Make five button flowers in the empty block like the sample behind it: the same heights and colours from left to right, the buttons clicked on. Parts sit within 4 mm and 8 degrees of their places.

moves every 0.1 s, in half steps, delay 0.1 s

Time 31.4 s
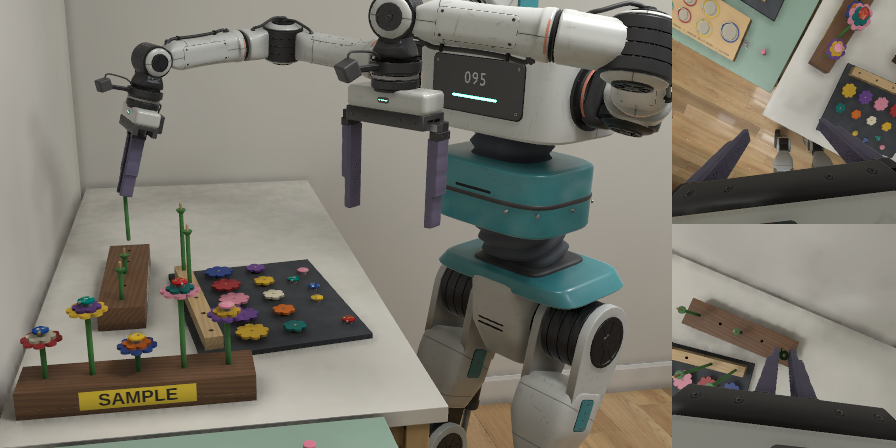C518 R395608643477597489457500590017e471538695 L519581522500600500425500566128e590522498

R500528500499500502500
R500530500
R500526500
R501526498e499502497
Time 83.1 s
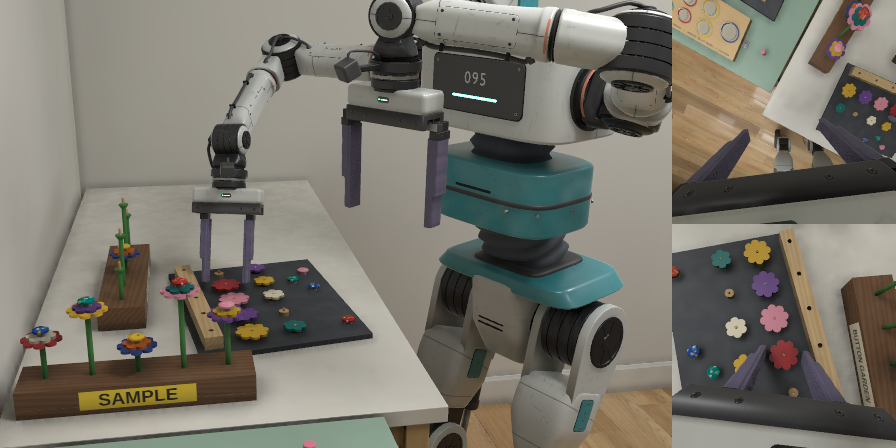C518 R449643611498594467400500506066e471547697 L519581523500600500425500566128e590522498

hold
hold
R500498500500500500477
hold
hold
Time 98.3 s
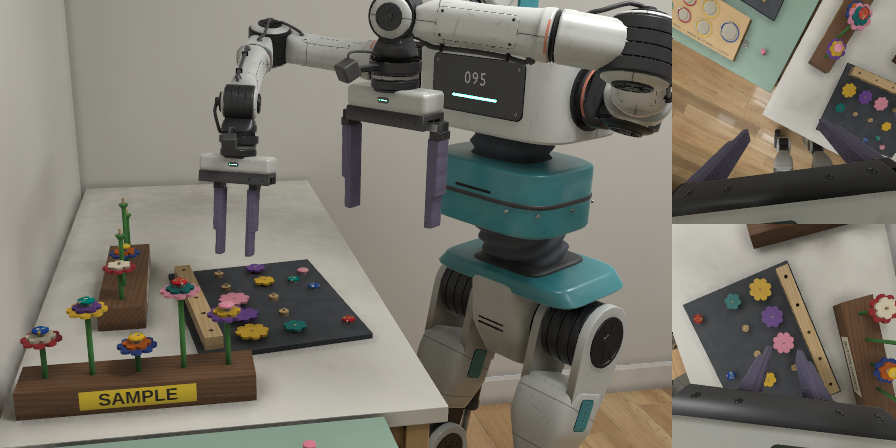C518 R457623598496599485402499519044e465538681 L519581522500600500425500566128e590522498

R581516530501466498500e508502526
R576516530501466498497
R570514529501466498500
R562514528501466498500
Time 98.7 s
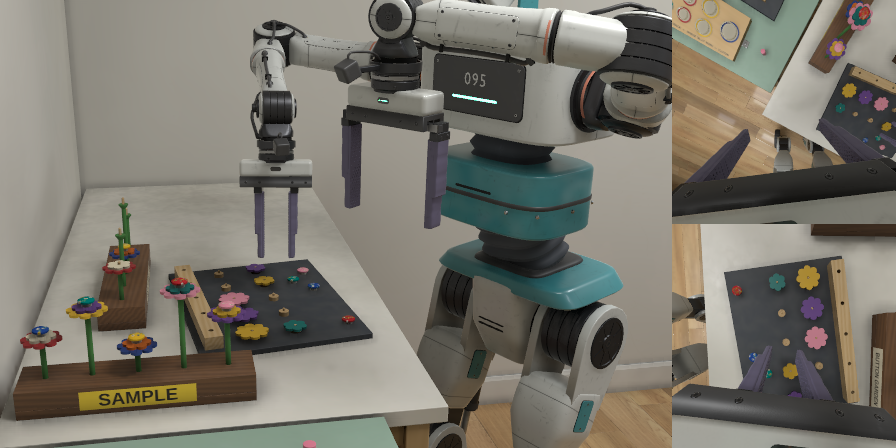C518 R475627605501599484400499493044e467539687 L519581522500600500425500566128e590522498

R554516527500466500500
R544516524500468500500
R532518521500470500500
R520520514501478498500
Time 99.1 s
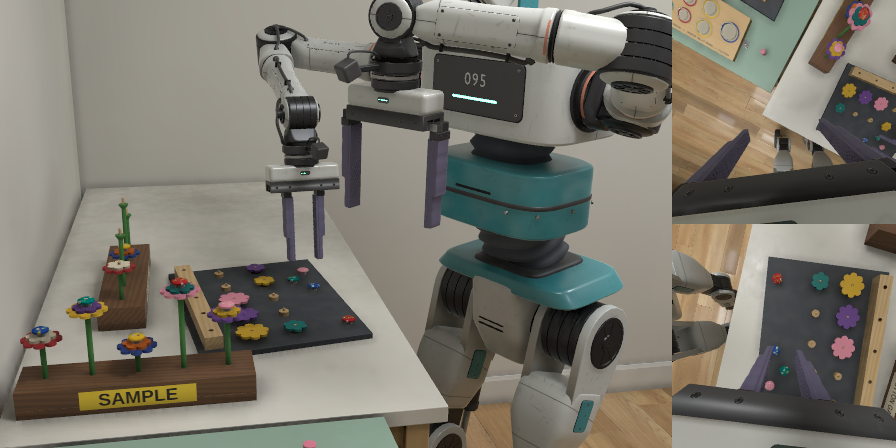C518 R487630611504599485405499468041e469542691 L519581522500600500425500566128e590522498

R511520509501486498500
R505512504
R502504501
R500502500500500500500
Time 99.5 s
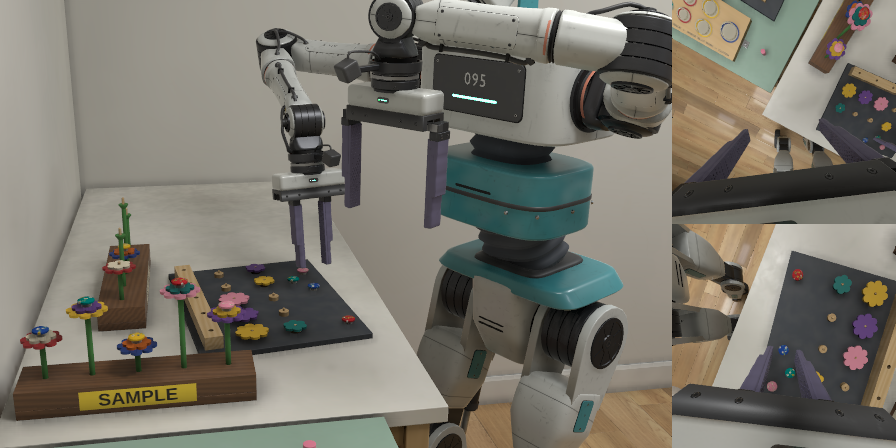C518 R490634613507599486410500457041e469543692 L519581522500600500425500566128e590522498

hold
R500500500
hold
hold
R498514499e497498492
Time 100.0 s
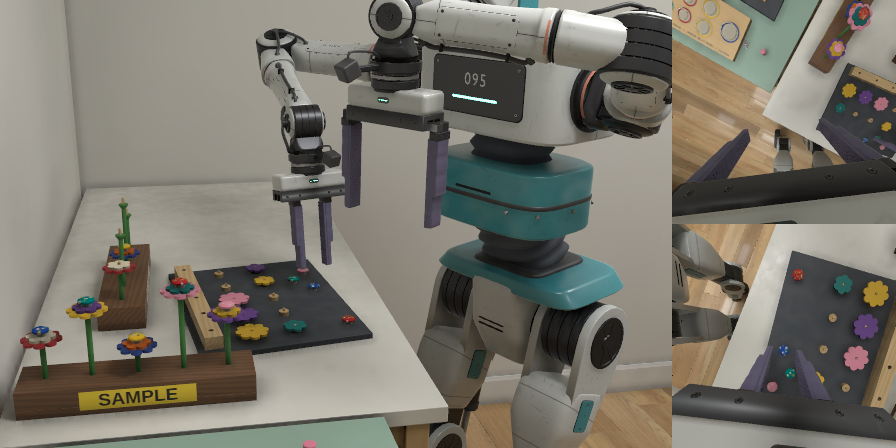C518 R490634613507599486410500457041e469543692 L519581522500600500425500566128e590522498

R498528499
R499538502
R499542502
R499536502
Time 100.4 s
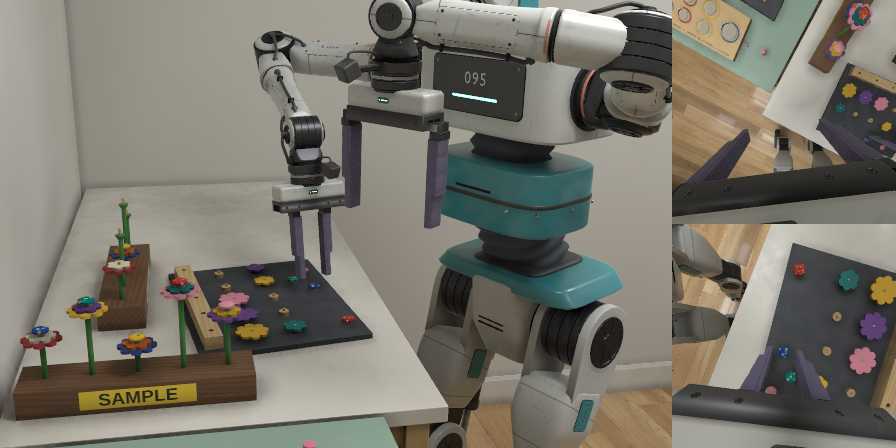C518 R490640613507599486410500457041e468544690 L519581522500600500425500566128e590522498

R500526500
R498514499
R500504500
hold
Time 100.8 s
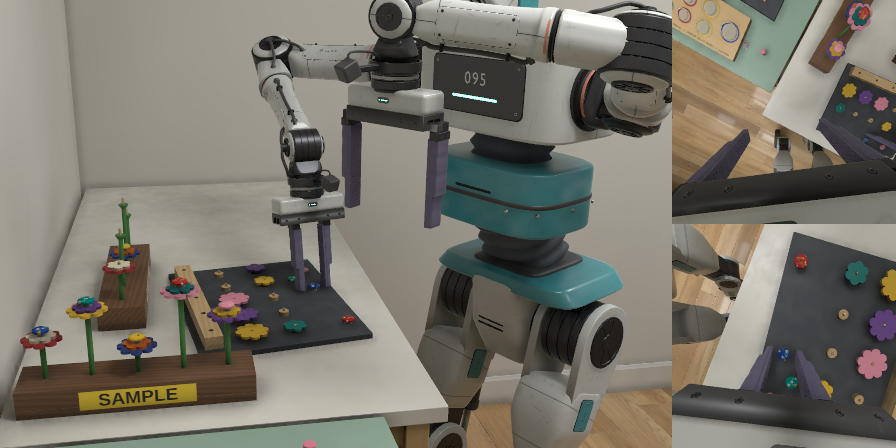C518 R490645613507599486410500457041e467547688 L519581522500600500425500566128e590522498

R500498500500500500472
hold
hold
hold
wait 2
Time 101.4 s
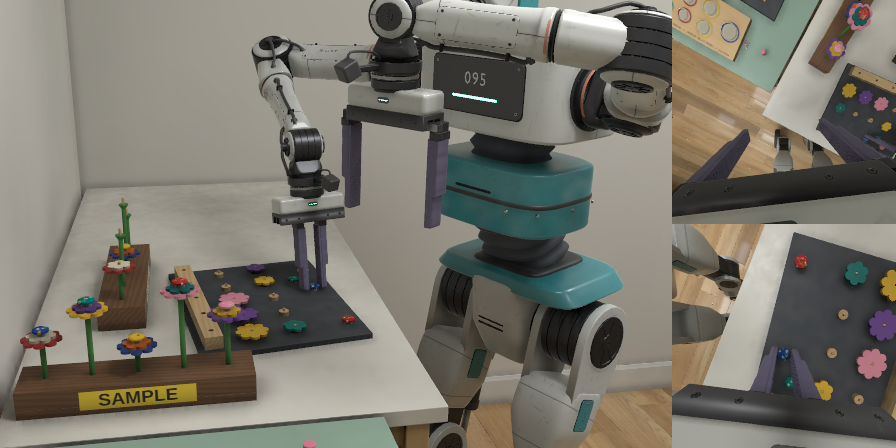C518 R490645613507599486410500457022e467547688 L519581522500600500425500566128e590522498

hold
hold
R500484500
R499468497500502500500
R494456493500512500500
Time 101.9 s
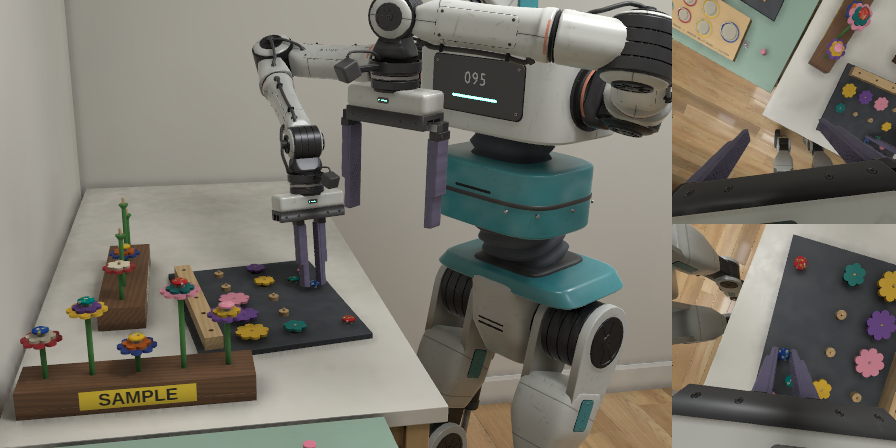C518 R490643613507599486410500457022e467546689 L519581522500600500425500566128e590522498

R484454486500522500500
R471460481500530500500
R456466476500534500500e498482490
R444468473500534500500e497482483
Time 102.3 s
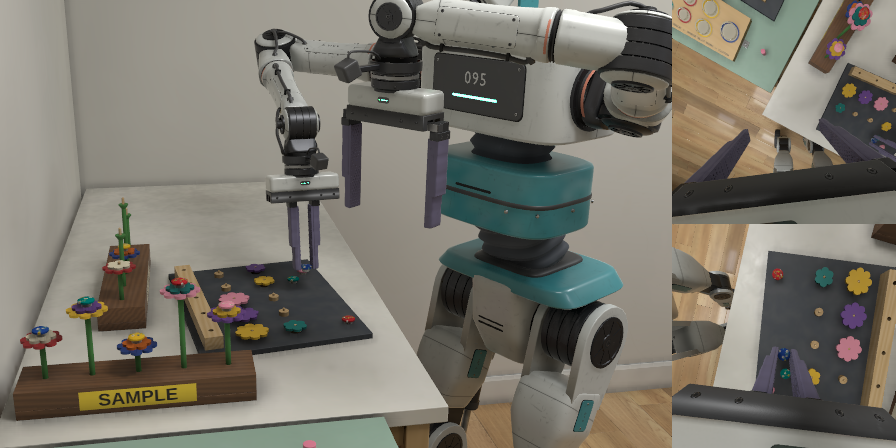C518 R485633610504599485403500474022e468543690 L519581522500600500425500566128e590522498

R436470471500534500500e496484485
R430470471500534500500e495486482
R424468470500534500500e494486475
R420470468499534502500e494484475
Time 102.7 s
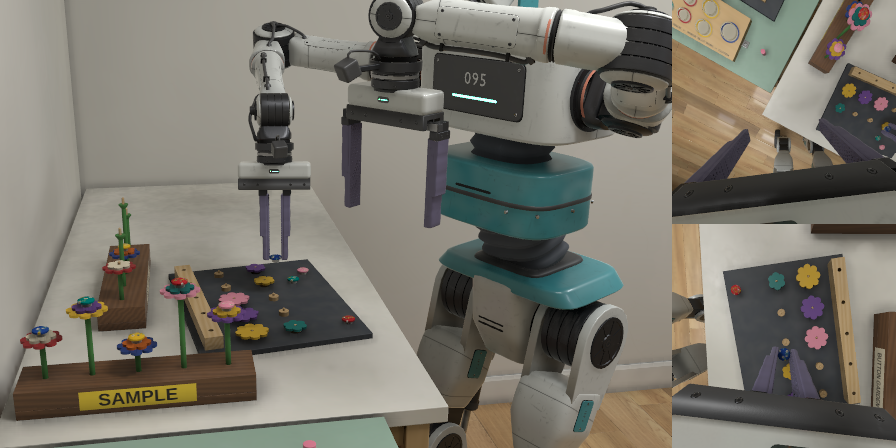C518 R473627604501599484400500497022e467540687 L519581522500600500425500566128e590522498

R416470468499534502500
R414470468499534502500
R412468467500534500500
R411470469502536501500
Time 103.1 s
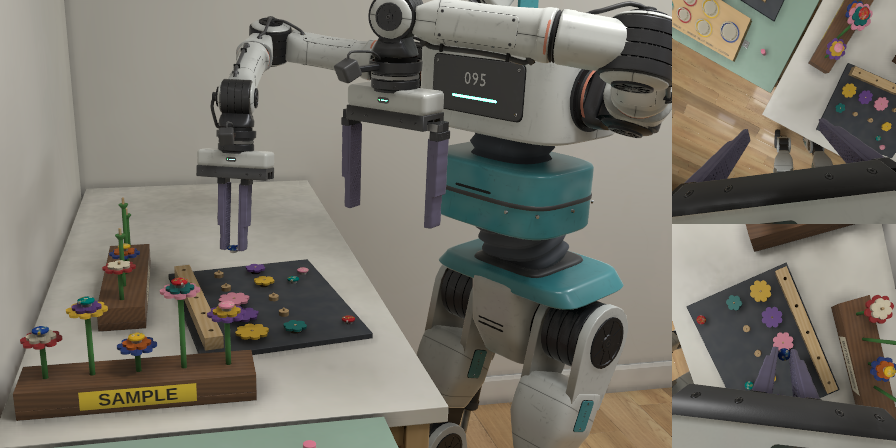C518 R452620596496599485403500526022e465537680 L519581522500600500425500566128e590522498

R409470468501536503500
R409470468499534502500e494488449
R409468468499534502500e496486441
R409468468499534502500e497492435
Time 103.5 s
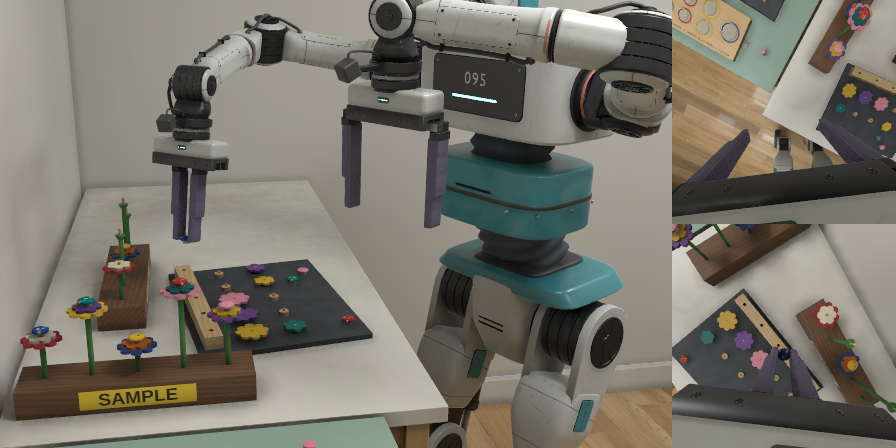C518 R433613589493599487413501550022e464535669 L519581522500600500425500566128e590522498

R411470469499534502500e499498429
R415474470501534503500e504502423
R422478474501530503500e508506420
R443494481499522502500
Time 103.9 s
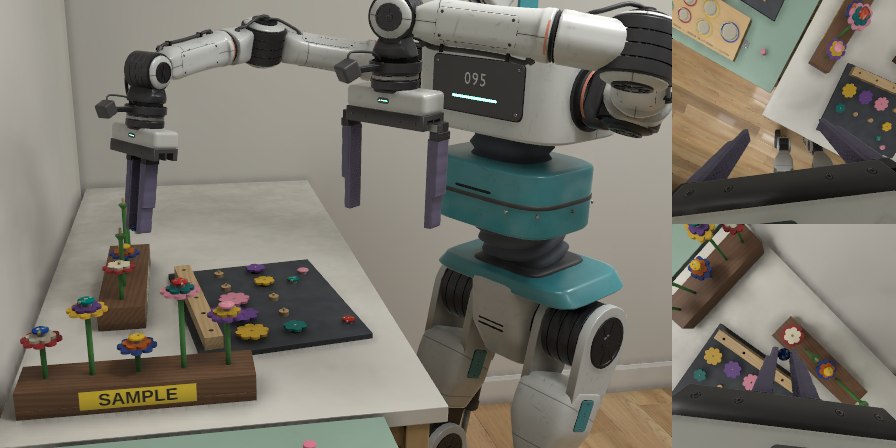C518 R414607582490599489429500570022e464534653 L519581522500600500425500566128e590522498

R467510490499512502500
R484512497
R494506499499502502500
hold
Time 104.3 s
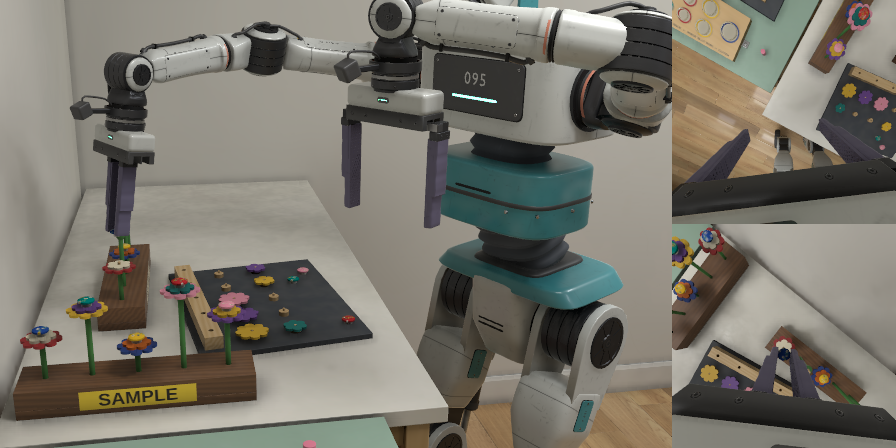C518 R408608580488599490435500576022e465537644 L519581522500600500425500566128e590522498

hold
hold
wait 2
R498516499
R498534499
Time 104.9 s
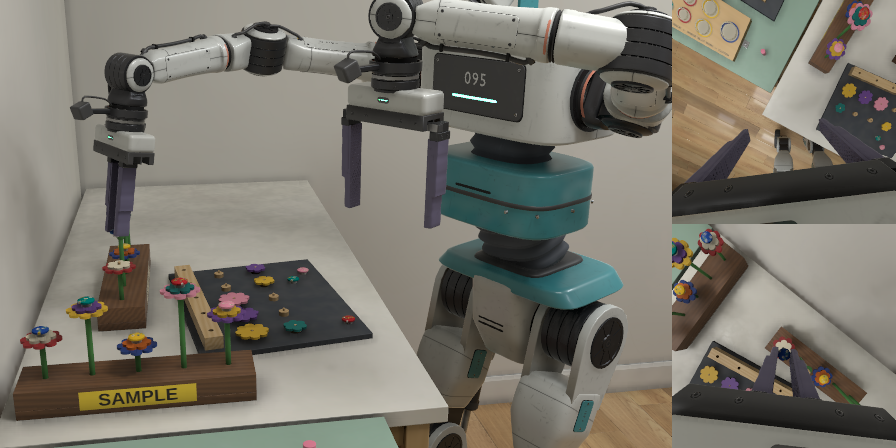C518 R407608580488599489435500576022e465537644 L519581522500600500425500566128e590522498

R501548498
R501548498
R500538500
R500526500
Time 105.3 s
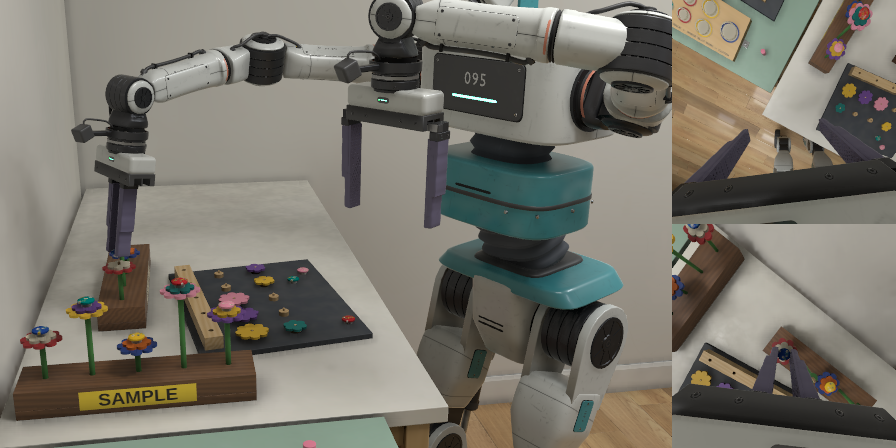C518 R407617580488599490435500576022e464541643 L519581522500600500425500566128e590522498

R500520500
R500520500
R500522500
R500528500
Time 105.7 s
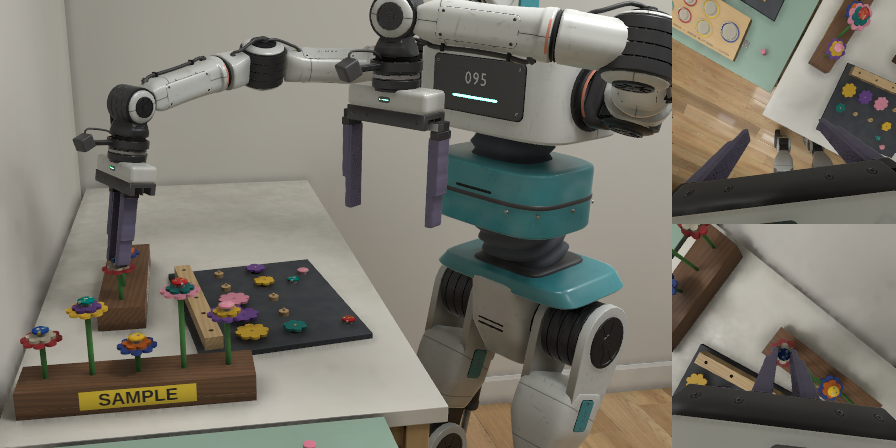C518 R407621580487599489435500576022e464544643 L520581523500600500425500566128e590522498

hold
hold
R502518505
R502508505
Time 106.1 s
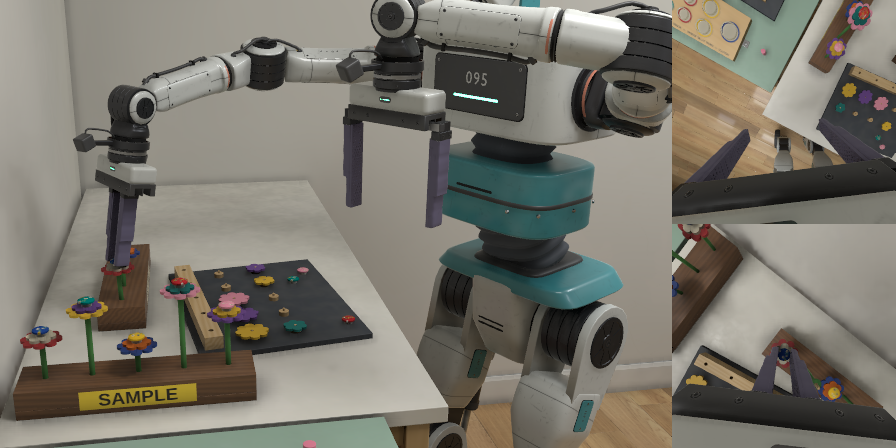C518 R407621579487598488435500576022e464544643 L520581523500600500425500566128e590522498

R503500503
R503492503
R501490503e502484496
Re502486496
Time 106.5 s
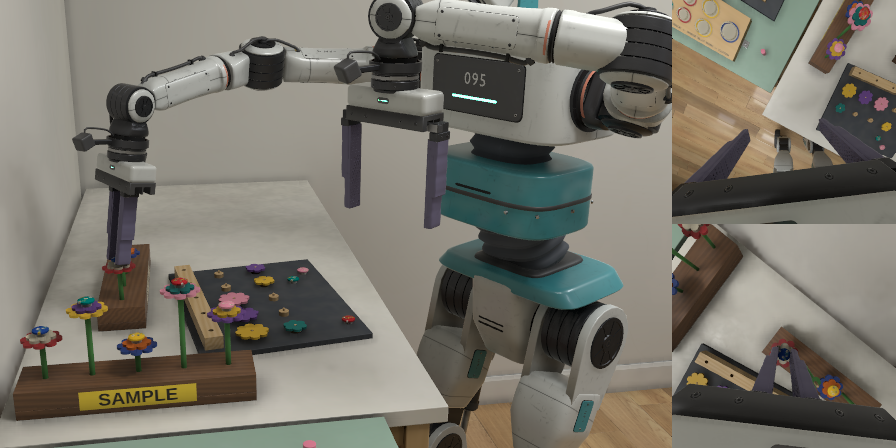C518 R407620580488599489435500576022e464544643 L519581522500600500425500566128e590522498

R500496500
hold
hold
R502484501
R504466502
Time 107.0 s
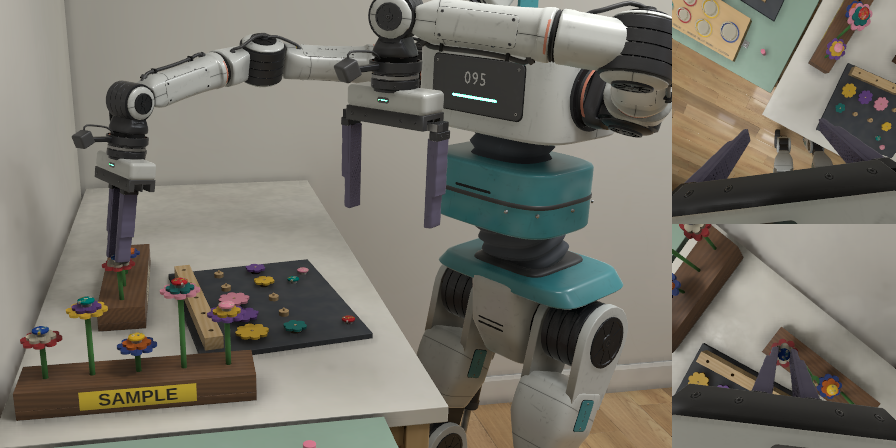C518 R407619580488599489435500576022e464542643 L519581522500600500425500566128e590522498

R518448504
R534436507
R530424507
R512428503
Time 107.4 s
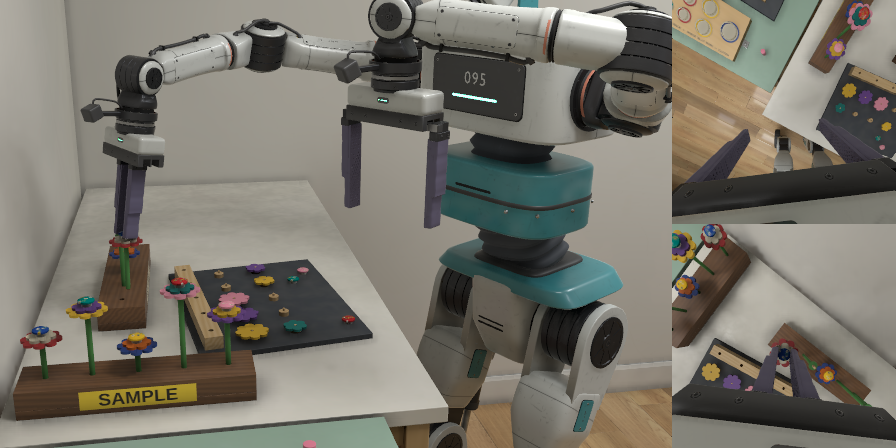C518 R412607581487599489435500576022e464536648 L519581523500600500425500566128e590522498

R484474497
R464524492
R470546493
R488538497
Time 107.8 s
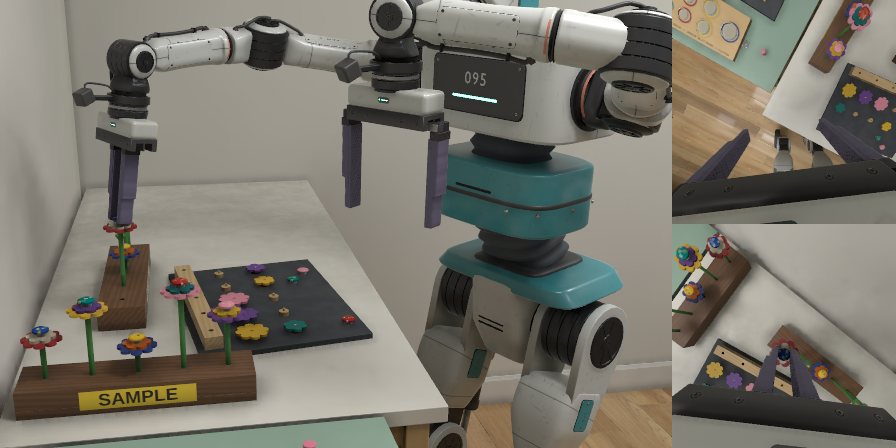C518 R408604580489599490435501576022e465535645 L519581522500600500425500566128e590522498

R498520499
hold
hold
hold
hold
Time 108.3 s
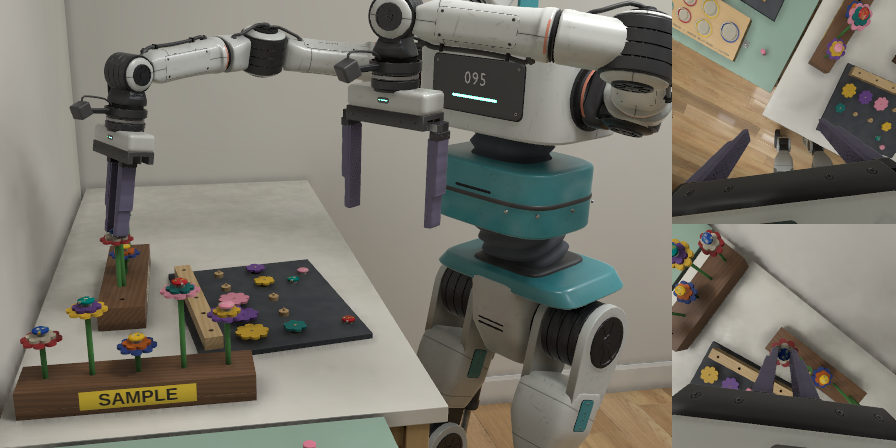C518 R407608580488599490435500576022e465537644 L519581522500600500425500566128e590522498

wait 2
R500510500
R501518503501500498500
R501522503
R500520500501500498500
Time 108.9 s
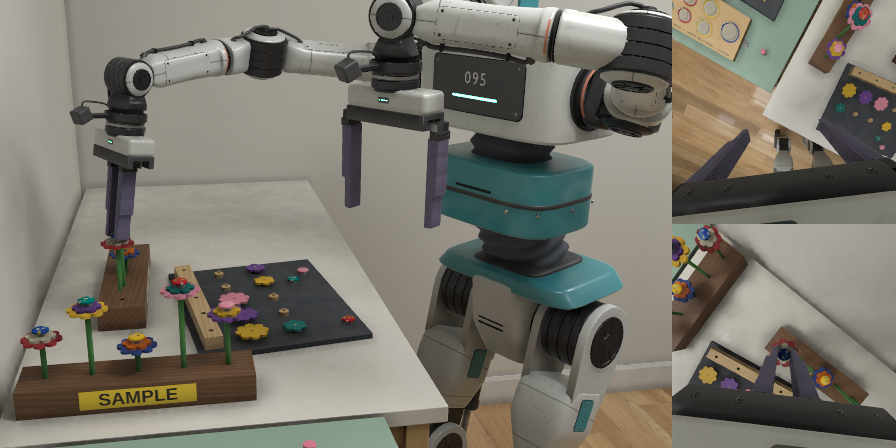C518 R408610580489599490435500576022e464539644 L519581522500600500425500566128e590522498

R500512500
hold
hold
R500500500
hold
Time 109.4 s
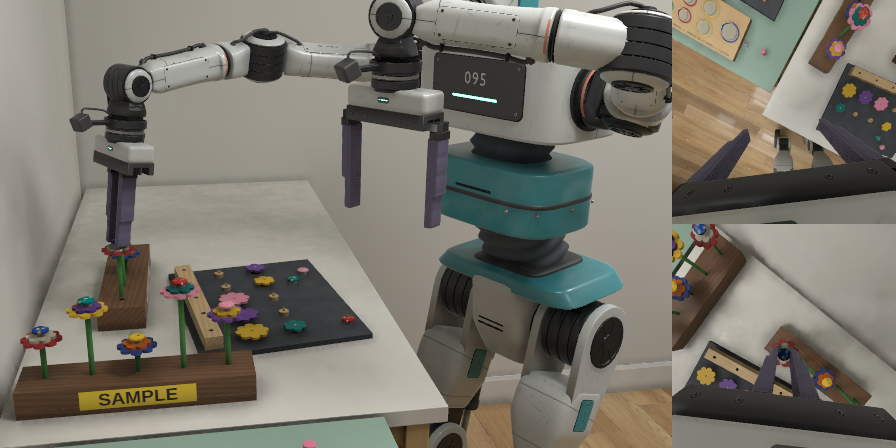C518 R408613580489599490435501576022e464540643 L519581522500600500425500566128e590522498

hold
R501506498
R501514498
R500522500e499502493
R500526500e499504493
R500528500
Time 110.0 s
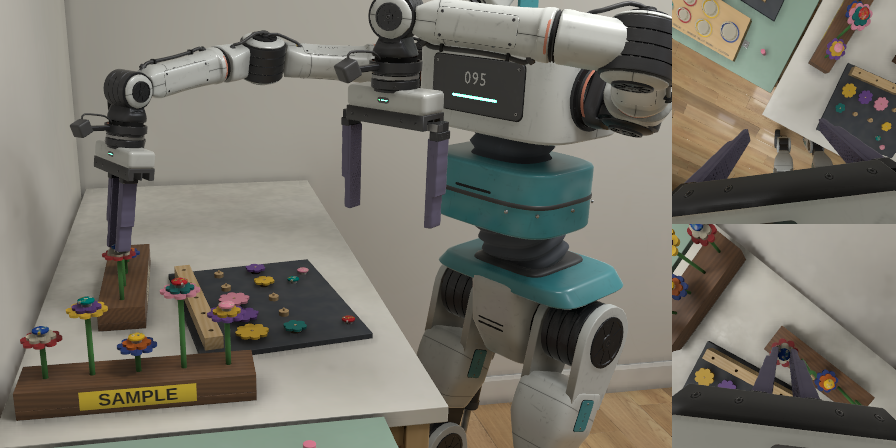C518 R408616580489599490435500576022e464541642 L519581522500600500425500566128e590522498

R500530500
R500518500
hold
hold
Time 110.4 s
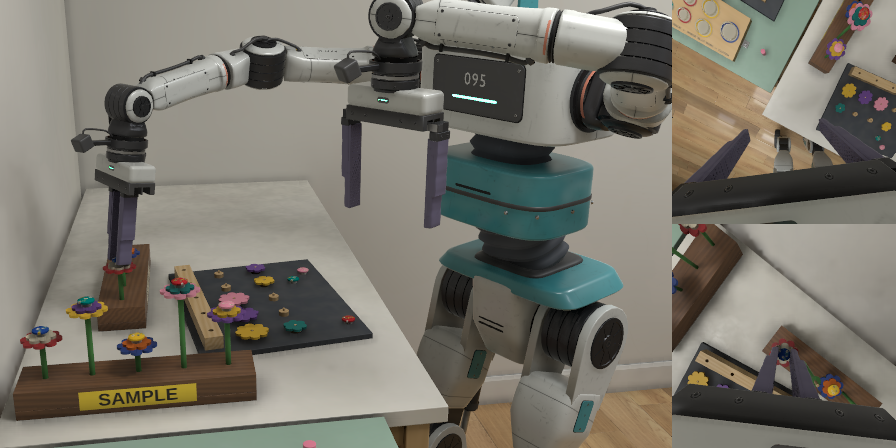C518 R408621580489599490435501576022e464543642 L519581522500600500425500566128e590522498

hold
R500500500501500498513
hold
hold
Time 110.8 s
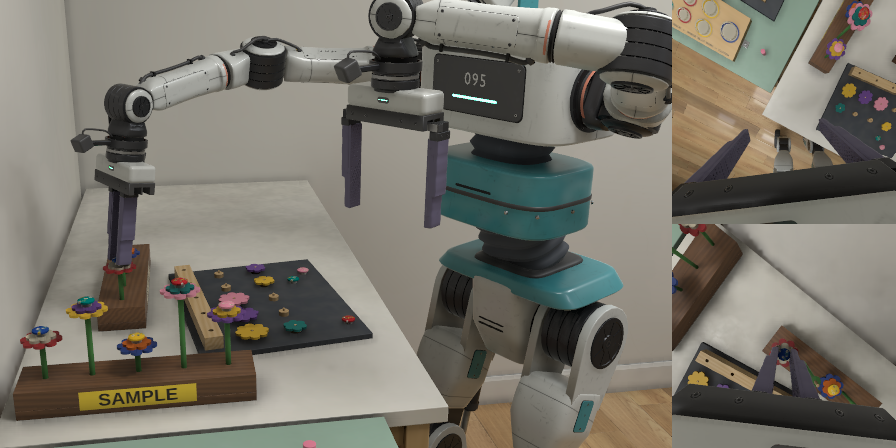C518 R408621580490599491435501576022e465543642 L519581522500600500425500566128e590522498

hold
R500498500
R500484500
R503464499499498502503
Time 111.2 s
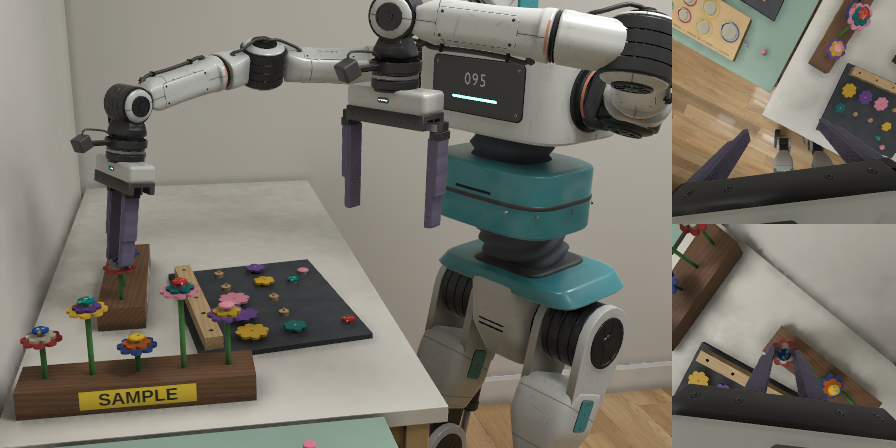C518 R408620580490599491435501576035e465543641 L519581522500600500425500566128e590522498

R520450500499490502500
R541450497497482501505
R563480498497474501500
R576516497498466499506
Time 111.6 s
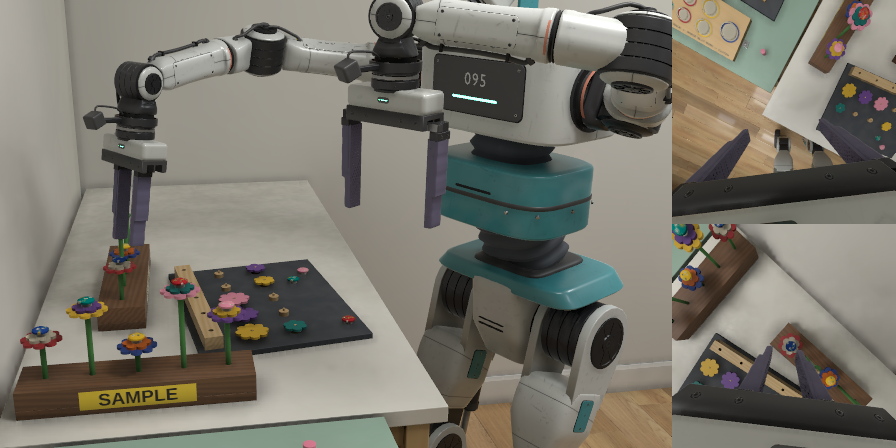C518 R412611579489599489430501571043e464538647 L519581522500600500425500566128e590522498

R581536495498464499500
R584538494497464501505e497498536
R586538495497464501500
R585538497497464501506
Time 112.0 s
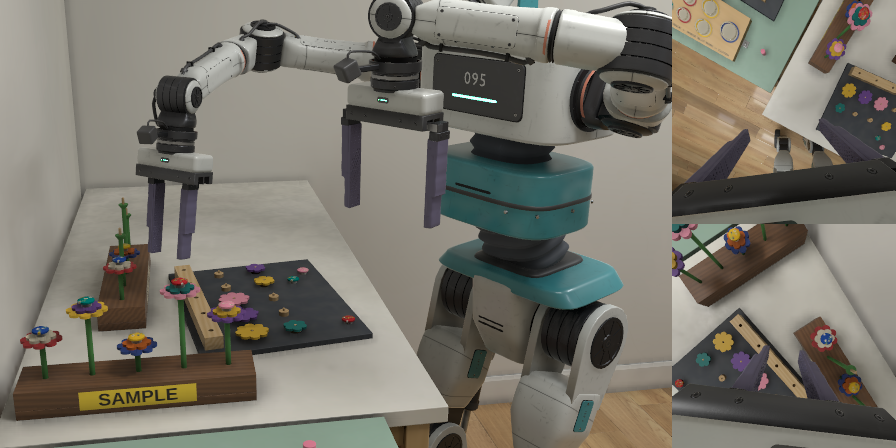C518 R432618578492598484412500548054e463537657 L519581522500600500425500566128e590522498

R583540496497464501500
R583538496498462499505
R580538497498464499500
R572536495497468501500
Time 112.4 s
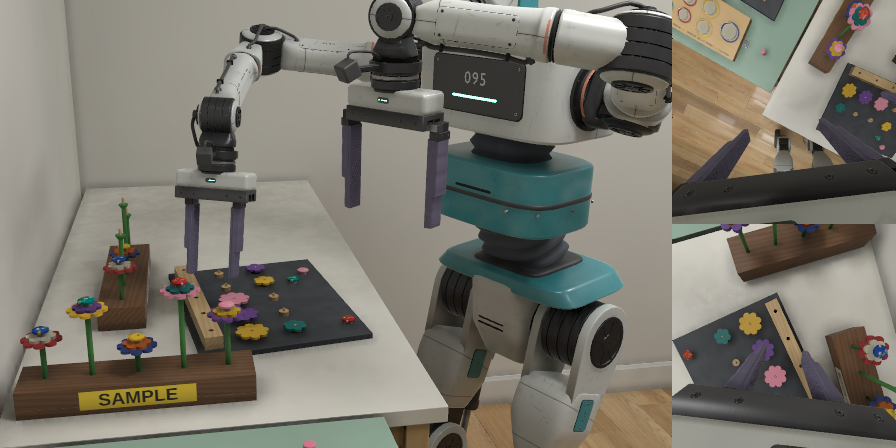C518 R450626578496598481402500521065e462539662 L519581522500600500425500566128e590522498

R552534497498478499500
R531528499498486499500
R515518500e500502496
hold
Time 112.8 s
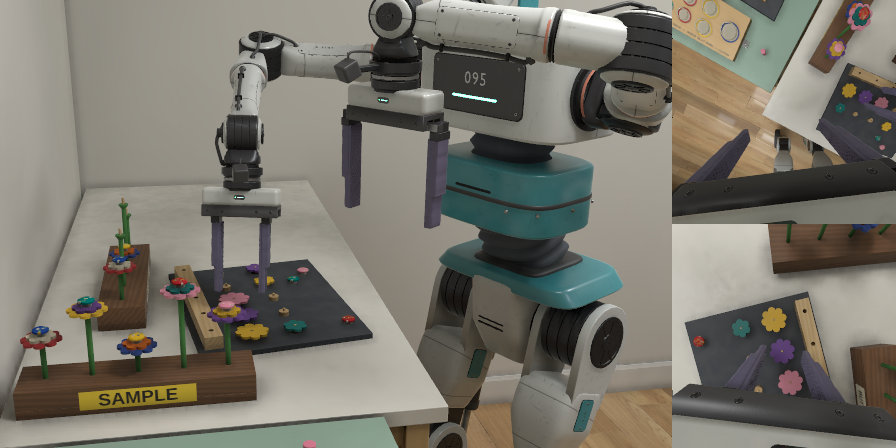C518 R460633577499598479400500506065e462542662 L519581522500600500425500566128e590522498

R501500498
hold
hold
hold
R500514500
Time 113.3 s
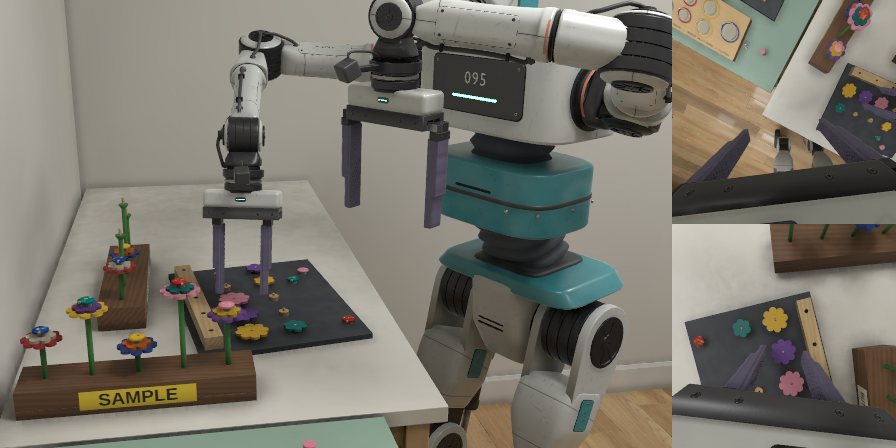C518 R460633577499598479400500506065e462542662 L519581522500600500425500566128e590522498

R500528500
R500540500
R500542500
R500536500
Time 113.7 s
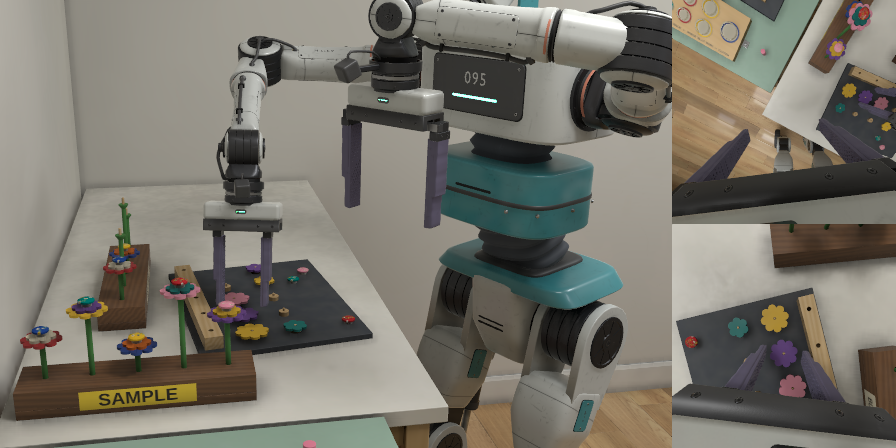C518 R460640577499598479400500506065e462545661 L519581522500600500425500566128e590522498

R499526502
R498514499
hold
R500500500
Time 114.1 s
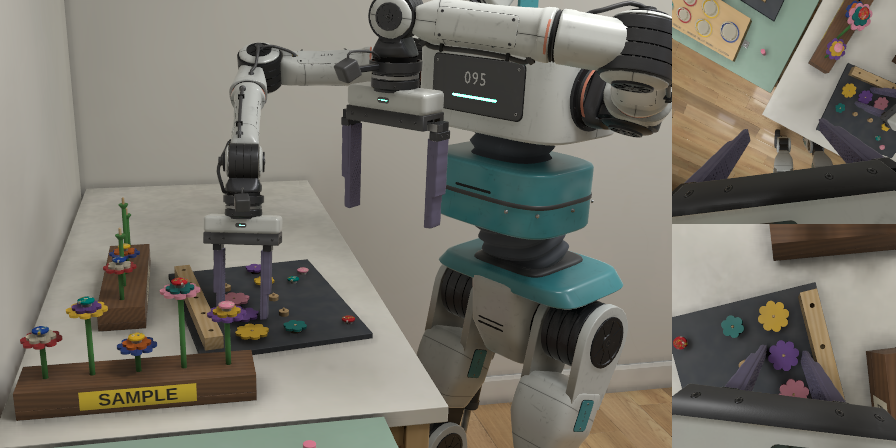C518 R460645577499598479400500506065e462548660 L519581522500600500425500566128e590522498

R502500501500500500478
hold
R500500500
hold
hold
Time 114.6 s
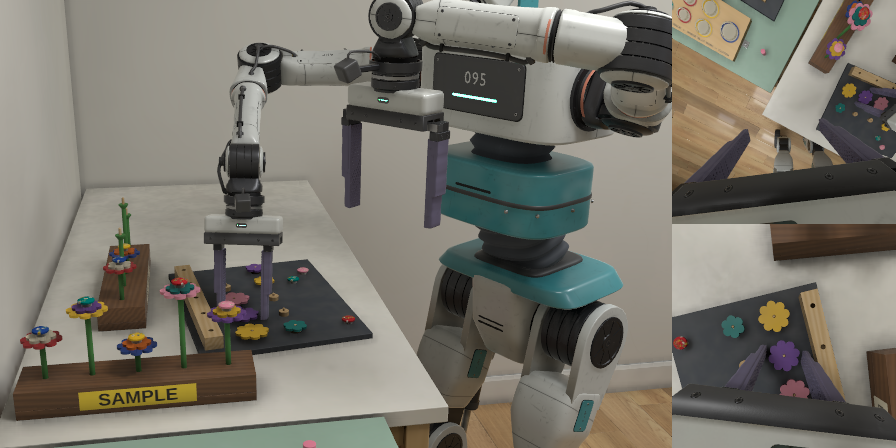C518 R460645577499598479400500506065e462548660 L519581522500600500425500566128e590522498

hold
hold
hold
R500484500
R496466505
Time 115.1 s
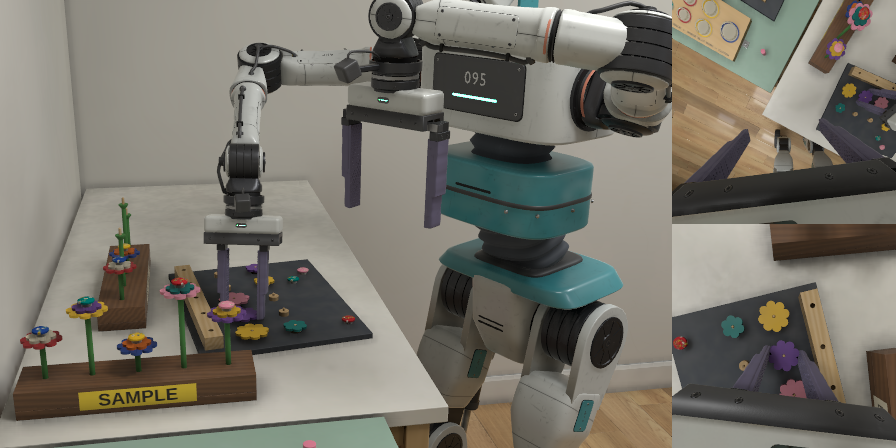C518 R460645577499598479400500506052e462548660 L519581522500600500425500566128e590522498

R481452522500508500500e501472527
R465446543500518500500e504466550
R454448563500526500500
R445454574503528499500
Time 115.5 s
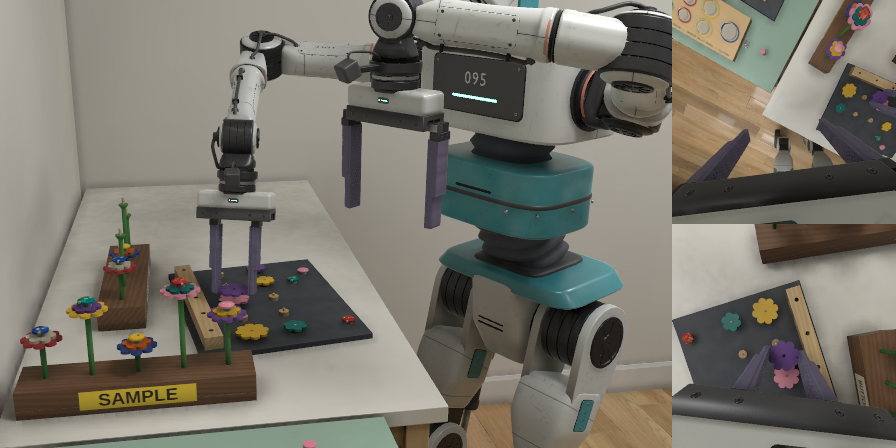C518 R455634583496598479401500515052e462542666 L519581522500600500425500566128e590522498

R441454577501530498500
R441456577500530500500
R441456577502530501500e520488564
R439456576502530501500e520486553
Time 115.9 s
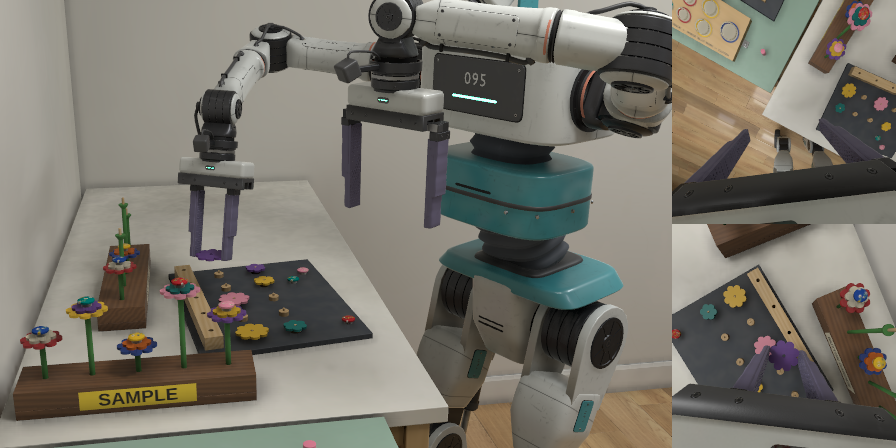C518 R442624600492598480407500537052e466540683 L519581522500600500425500566128e590522498

R439458576502530501500
R441458577502530501500
R438456573500530500500
R437456572500528500500
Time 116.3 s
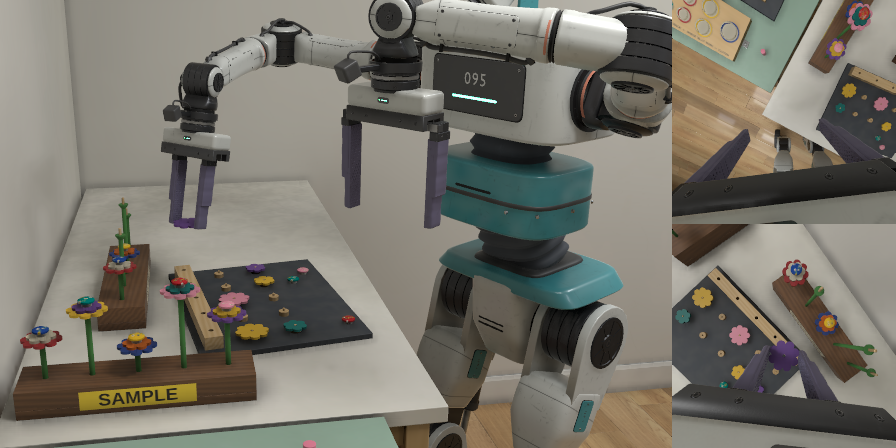C518 R431615615488598482416500555052e470539694 L519581522500600500425500566128e590522498

R431458570502528501500
R430460567502528501500
R426460563502526501500e501486498
R421464559502524501500
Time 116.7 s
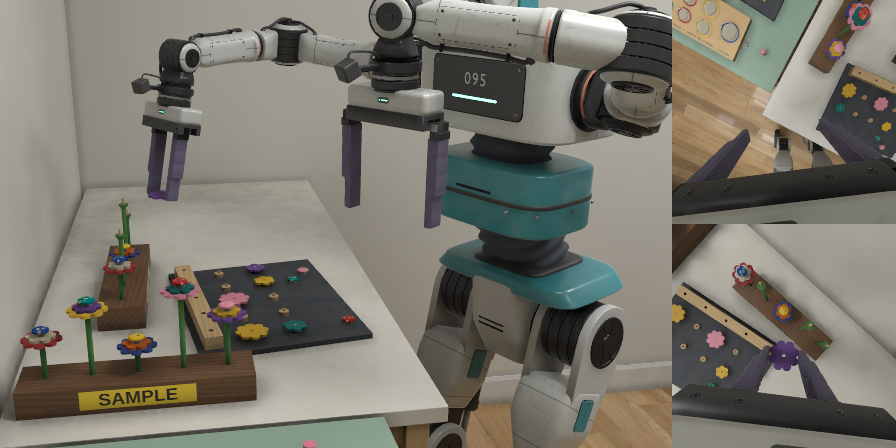C518 R414605632485598485432500573052e473539699 L519581522500600500425500566128e590522498

R418470546500522500500
R421480534502518501500
R442498522501512503500
R465512510
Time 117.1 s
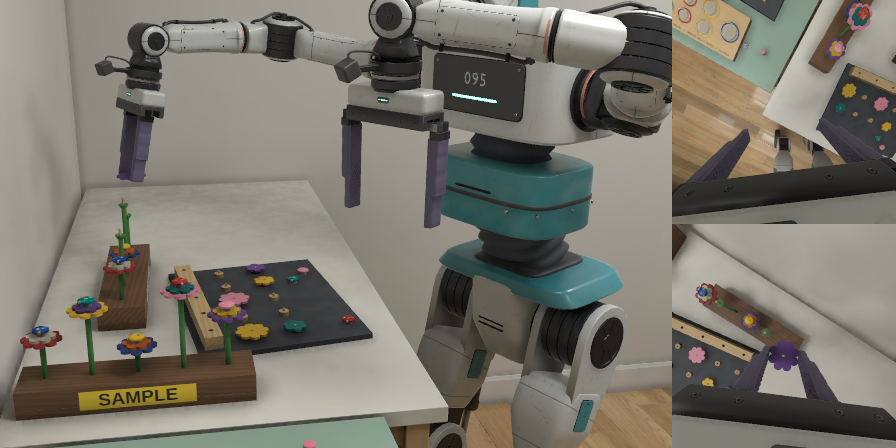C518 R397599641484598488443501582052e470536694 L519581522500600500425500566128e590522498

R485514504
hold
hold
R500500500
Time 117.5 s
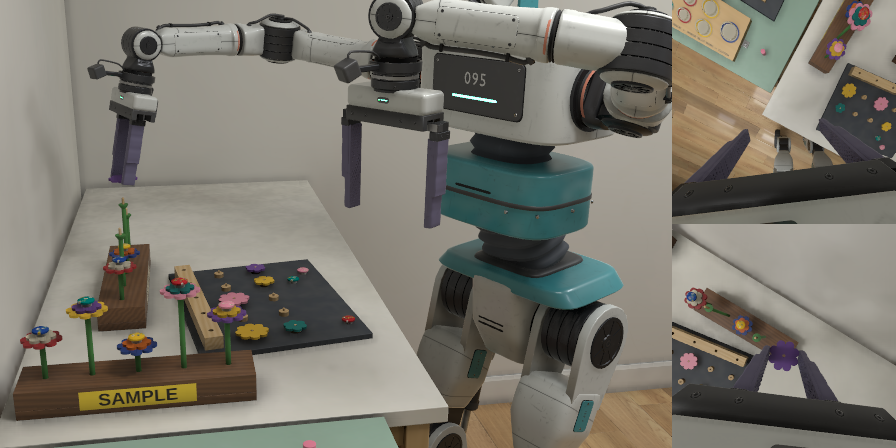C518 R394602642482598488444500583052e469537691 L519581522500600500425500566128e590522498

hold
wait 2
R500514500
R502530501
R502546501
